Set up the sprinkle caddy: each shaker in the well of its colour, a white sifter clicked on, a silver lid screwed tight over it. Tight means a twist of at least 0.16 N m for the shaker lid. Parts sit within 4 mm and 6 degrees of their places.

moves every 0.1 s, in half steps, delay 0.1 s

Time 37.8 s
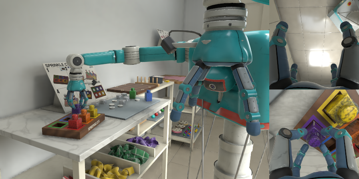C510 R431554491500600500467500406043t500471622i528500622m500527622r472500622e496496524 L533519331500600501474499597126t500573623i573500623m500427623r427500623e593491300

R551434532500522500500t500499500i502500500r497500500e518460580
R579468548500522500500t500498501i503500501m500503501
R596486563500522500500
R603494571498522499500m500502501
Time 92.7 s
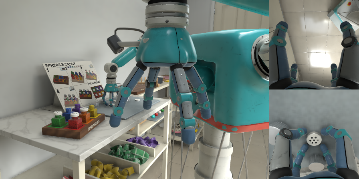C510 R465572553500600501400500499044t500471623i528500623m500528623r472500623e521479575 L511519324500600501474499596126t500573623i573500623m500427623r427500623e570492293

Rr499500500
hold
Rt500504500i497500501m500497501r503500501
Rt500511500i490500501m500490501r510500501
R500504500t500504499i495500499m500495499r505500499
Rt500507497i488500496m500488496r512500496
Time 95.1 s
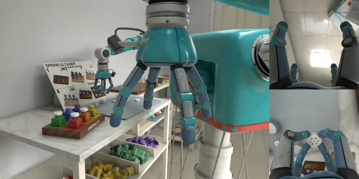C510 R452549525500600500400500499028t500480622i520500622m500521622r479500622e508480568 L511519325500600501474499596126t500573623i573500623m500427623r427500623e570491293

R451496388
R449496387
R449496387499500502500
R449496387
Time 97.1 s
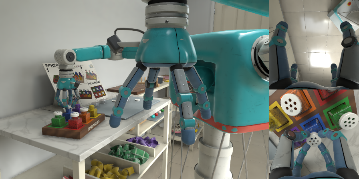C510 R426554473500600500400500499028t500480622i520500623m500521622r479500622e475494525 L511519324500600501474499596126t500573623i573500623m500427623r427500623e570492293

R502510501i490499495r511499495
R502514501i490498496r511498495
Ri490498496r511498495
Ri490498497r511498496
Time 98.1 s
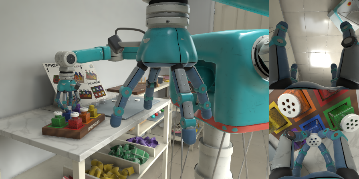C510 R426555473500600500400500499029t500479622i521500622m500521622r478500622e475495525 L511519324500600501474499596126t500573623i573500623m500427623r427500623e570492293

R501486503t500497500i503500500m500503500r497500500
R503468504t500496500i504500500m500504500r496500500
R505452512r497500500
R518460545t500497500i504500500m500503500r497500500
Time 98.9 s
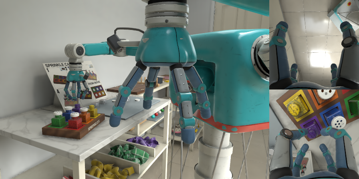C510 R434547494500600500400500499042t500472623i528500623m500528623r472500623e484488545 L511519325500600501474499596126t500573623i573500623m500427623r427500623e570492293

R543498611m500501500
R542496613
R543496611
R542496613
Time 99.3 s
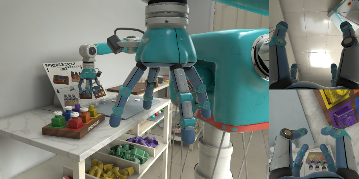C510 R445547521499600500400499499043t500472623i528500623m500528623r472500623e500483563 L511519325500600501474499596126t500573623i573500623m500427623r427500623e570492293

R542496613
R542498613
R541498610
R540498612
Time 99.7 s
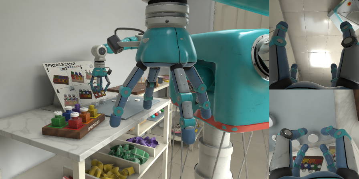C510 R455547545499600500400499499043t500472623i528500623m500528623r472500623e517477573 L511519325500600501474499596126t500573623i573500623m500427623r427500623e570492293

R541498610
R541502610
R540510607
R535526591498500499500
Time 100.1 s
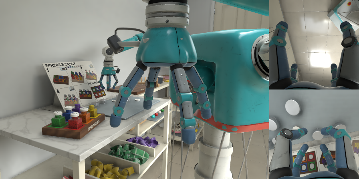C510 R463548566499600500400499499043t500472623i528500623m500528623r472500623e530470576 L511519325500600501474499596126t500573623i573500623m500427623r427500623e570492293

R528540574
R517544546
R509538522
R504522506
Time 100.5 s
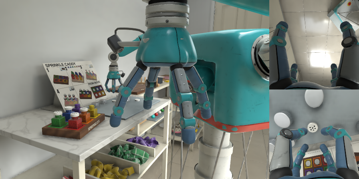C510 R467557577499600500400499499043t500472623i528500623m500528623r472500623e531471576 L511519325500600501474499596126t500573623i573500623m500427623r427500623e570492293

hold
hold
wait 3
R501498498
hold
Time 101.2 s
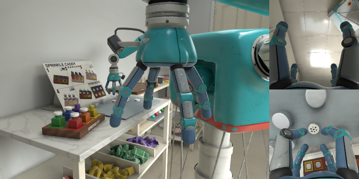C510 R467558577499600500400499499043t500472623i528500623m500528623r472500623e531471576 L511519325500600501474499596126t500573623i573500623m500427623r427500623e570492293

hold
hold
R503522499
R503546499
R502552501
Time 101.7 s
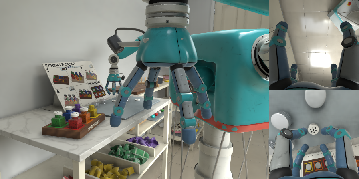C510 R467564577500600500400500499043t500472623i528500623m500528623r472500623e529473576 L511519325500600501474499596126t500573623i573500623m500427623r427500623e570492293

R503544504
R504528502
R503516499
R500506500
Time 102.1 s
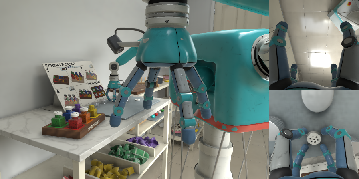C510 R468571577499600500400499499043t500472623i528500623m500528623r472500623e526476576 L511519325500600501474499596126t500573623i573500623m500427623r427500623e570492293

hold
Rr499500500
hold
Rt500504500i496500500m500496500r504500500
R500502500t500509500i492500500m500492500r508500500
Rt500504499i494500499m500494499r505500499
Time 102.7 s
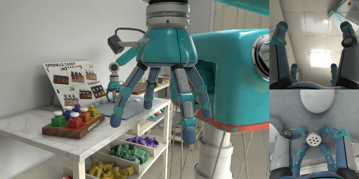C510 R467571577499600500400499499039t500475623i527500623m500527623r474500623e526476576 L511519324500600501474499596126t500573623i573500623m500427623r427500623e570492293

Rt500508497i488500496m500488496r511500496
Rt500508497i486500495m500486495r512500496
R502500501501500498500
Ri490500497m500490497
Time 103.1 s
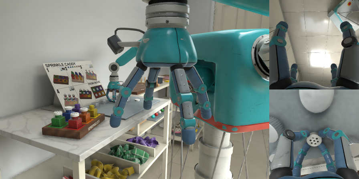C510 R467571577500600500400500499028t500479622i521500622m500521622r479500622e526476576 L511519324500600501474499596126t500573623i573500623m500427623r427500623e570492293

Rr510500496
Ri490500496
R502492501
R500482500
R497460496
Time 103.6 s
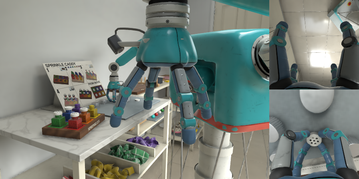C510 R467570577500600500400500499028t500479623i521500622m500521622r479500622e527476576 L511519325500600501474499596126t500573623i573500623m500427623r427500623e570492293

R495438493
R483420476
R466414456
R450432430
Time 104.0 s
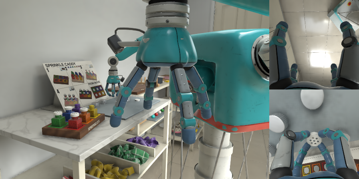C510 R464557573500600500400500499028t500479623i521500622m500521622r479500622e529472576 L511519325500600501474499596126t500573623i573500623m500427623r427500623e570492293

R439456407
R435476392e430530479
R438488387
R442492384502500501500
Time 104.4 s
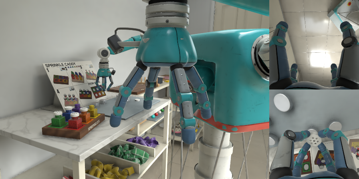C510 R449549550500600500400500499028t500479623i521500622m500521622r479500622e515478572 L511519325500600501474499596126t500573623i573500623m500427623r427500623e570492293

R448498380
R455498379
R460496375499500502500
R467496374
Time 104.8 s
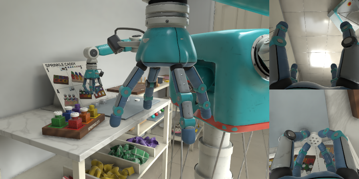C510 R439549527501600500400501499028t500479623i521500622m500521622r479500622e498485561 L511519325500600501474499596126t500573623i573500623m500427623r427500623e570492293

R472496377e436516430
R479496385e444512429
R486496402e454508435
R494498423
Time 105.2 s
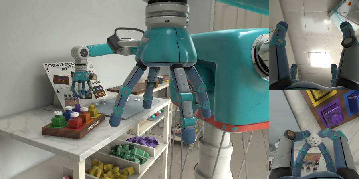C510 R432549501500600500400500499028t500479623i521500622m500521622r479500622e485488546 L511519324500600501474499596126t500573623i573500623m500427623r427500623e570492293

R496494445
R498496472
hold
R502496501
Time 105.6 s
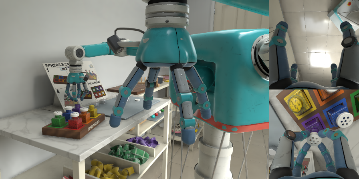C510 R431549491500600500400500499028t500479623i521500622m500521622r479500622e482489541 L511519324500600501474499596126t500573623i573500623m500427623r427500623e570492293

hold
R501496498
hold
R500502500
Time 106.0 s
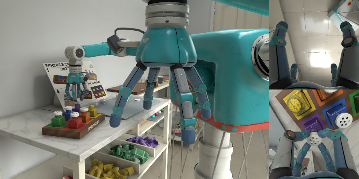C510 R431549490500600500400500499028t500479623i521500622m500521622r479500622e482489541 L511519324500600501474499596126t500573623i573500623m500427623r427500623e570492293

R499510502
R501518503
R502518501
R503516499
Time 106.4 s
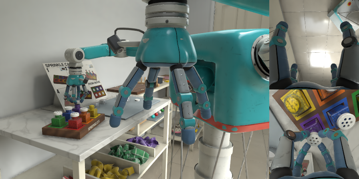C510 R431553491500600500400500499028t500479623i521500622m500521622r479500622e482491541 L511519325500600501474499596126t500573623i573500623m500427623r427500623e570492293

R503514499
R502516501t500507497i491499496m499490496r510499496
R500514500
R500514500
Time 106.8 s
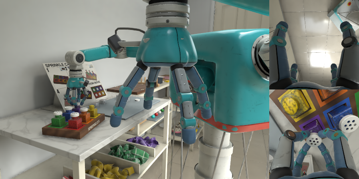C510 R431555491500600500400500499028t500479622i520500622m500521622r479500622e481492541 L511519324500600501474499596126t500573623i573500623m500427623r427500623e570492293

Ri491499497m499491497r510499496
Ri492499497m499491497r510499496
Ri492499497m499492497r510499496
Ri492499497m499492497r510499496
R501506498t500503499i496499499m499496499r505499499
R501498498t500499500i499500500m500499500r500500501
R500492500t500498500i501500500m500501500r499500500
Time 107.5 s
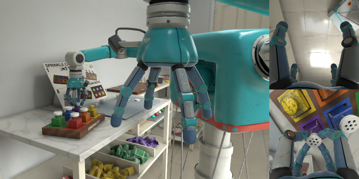C510 R431555491500600500400500499029t500479622i521500622m500521622r478500622e481492541 L511519325500600501474499596126t500573623i573500623m500427623r427500623e570492293

R500492500t500497500i503500500m500502500r498500500
R504478502500496500500t500497500i504500500m500504500r497500499
R506458505502494501500t500497500i504500500m500504500r496500500
R521454526500492500500t500497500
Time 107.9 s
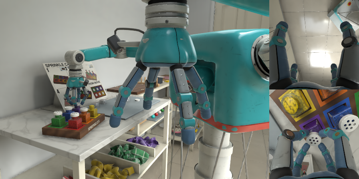C510 R431551491500600501400500497036t500475623i524500622m500524622r476500622e482490541 L511519325500600501474499596126t500573623i573500623m500427623r427500623e570492293

R545466558500488500500t500497500i503500500m500503500r497500500
R564484588500486500500i503500501m500503501r498500501
R573492599500488500500r498500501
R577494601498488499500
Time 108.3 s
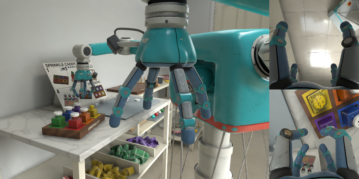C510 R443547507499600501401499488042t500472623i528500623m500528623r472500623e494485558 L511519325500600501474499596126t500573623i573500623m500427623r427500623e570492293

R577496601499486497500
R576496603501486498500t500499500
R577496601500486500500
R577496601498486499500
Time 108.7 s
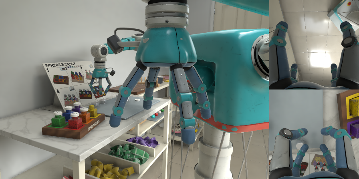C510 R458547526499600500402500479043t500472623i528500623m500528623r472500623e516477572 L511519325500600501474499596126t500573623i573500623m500427623r427500623e570492293

R577496601499488497500
R575498600501488498500
R574498602500486500500e603454509
R575496600500486500500e597462502
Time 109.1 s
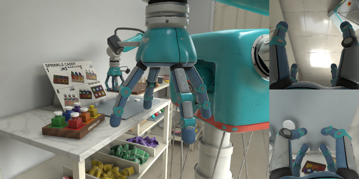C510 R478547551500600500405500468043t500471623i528500623m500528623r472500623e539465576 L511519324500600501474499596126t500573623i573500623m500427623r427500623e570492293

R575496600500486500500
R576500603499486497500
R574506602501486498500
R566516591500486500500
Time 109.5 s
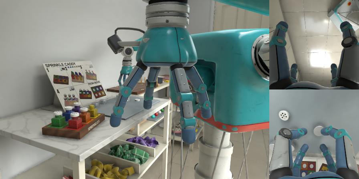C510 R493547570500600500409500459043t500471623i528500623m500528623r472500623e557458573 L511519325500600501474499596126t500573623i573500623m500427623r427500623e570492293

R557532578500486500500
R542542554500488500500e512510504
R522544529500490500500
R508532511500492500500
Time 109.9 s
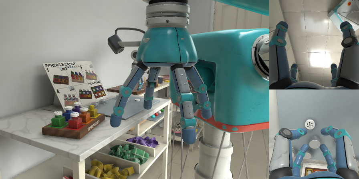C510 R504556585499600500413499450043t500471623i528500623m500528623r472500623e561459573 L511519325500600501474499596126t500573623i573500623m500427623r427500623e570492293

R503514504
R502500501
hold
hold
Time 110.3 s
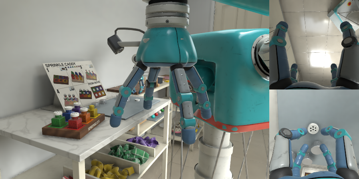C510 R505558585500600500414500449043t500471623i528500623m500528623r472500623e560460574 L511519325500600501474499596126t500573623i573500623m500427623r427500623e570492293

R501522503
R503548504
R503554504
R502544501
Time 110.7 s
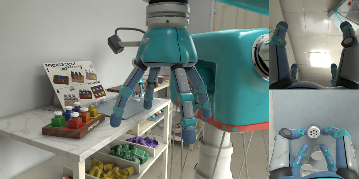C510 R505568586500600500414500449043t500471623i528500623m500528623r472500623e554462575 L511519325500600501474499596126t500573623i573500623m500427623r427500623e570492293

R503530499
R502516501
R500506500
Rr499500500
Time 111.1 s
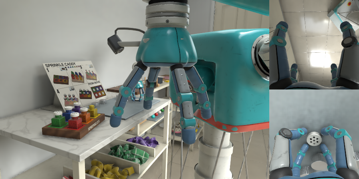C510 R505572586500600500414500449043t500471623i528500623m500528623r472500623e551464576 L511519324500600501474499596126t500573623i573500623m500427623r427500623e570492293

Rm500501500
hold
Rt500503500i496500500m500496500r503500500
R500500500t500511500i490500500m500490500r510500500
R500502500t500507500i494500500m500494500r506500500
Rt500503499i493500498m500493498r506500498
Rt500505497i489500495m500486495r511500495
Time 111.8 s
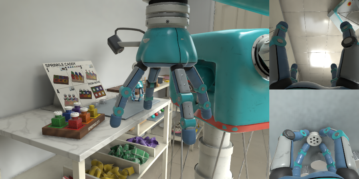C510 R504572586499600500414499448033t500479623i522500623m500525623r478500623e551464576 L511519324500600501474499596126t500573623i573500623m500427623r427500623e570492293

R505502503t500506497i488500495m500485495r512500495
Rm500488496
hold
R502498501
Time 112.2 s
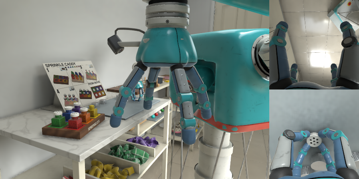C510 R505572586500600500414500449028t500479622i520500622m500521622r479500622e551464576 L511519324500600501474499596126t500573623i573500623m500427623r427500623e570492293

hold
hold
R502492501
R502480501
R499460497
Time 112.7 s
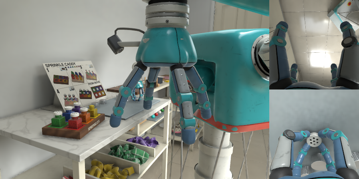C510 R505569586500600500414500449028t500479622i520500622m500521622r479500622e552463576 L511519325500600501474499596126t500573623i573500623m500427623r427500623e570492293

R497442492
R489426477
R478416460
R464430433
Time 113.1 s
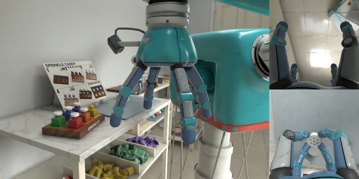C510 R501554579500600500414500449028t500479622i520500622m500521622r479500622e559459573 L511519325500600501474500596126t500573623i573500623m500427623r427500623e570492293

R453450410e486504502
R448474398e462516510
R445488395
R444496392500500500500
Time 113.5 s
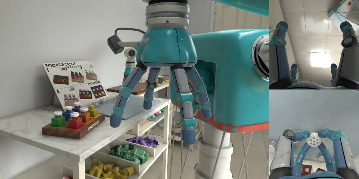C510 R490549560500600500414500449028t500479622i520500622m500521622r479500622e552461575 L511519325500600501474499596126t500573623i573500623m500427623r427500623e570492293

R443498394 L500498500
R443498394
R444496392i490499496r511499496
R446496393i490499496r511499496
